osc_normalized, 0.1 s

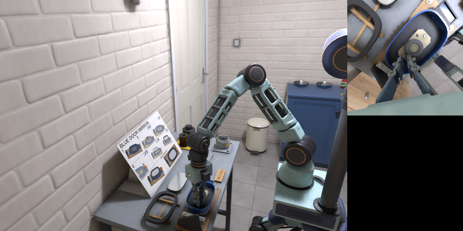R 383 237 870, 0 0 -100, -49 -87 0, 13. Base. Camera 107 967 1601, 42 -82 -40, -90 -43 -6

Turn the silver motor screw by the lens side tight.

[0.002, 0.010, 0.001, 0.000, -0.001, -0.243, 0.90, 0.000, 0.000, 0.000]
